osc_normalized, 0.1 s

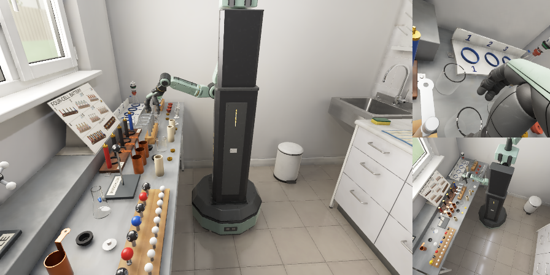R 65 549 119, 0 0 -100, 64 77 0, 75, tips 19 9 149, 31 103 150, 8 104 150, -13 48 80. Base. Camera -1435 254 627, 90 -5 -44, -5 -100 1

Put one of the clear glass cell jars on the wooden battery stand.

[0.001, -0.006, -0.056, 0.000, 0.000, 0.000, -0.32, 0.000, 0.000, 0.000, 0.000, 0.000, 0.000, 0.000, 0.000, 0.000, 0.000, 0.000, 0.000, 0.000, 0.000, 0.000]
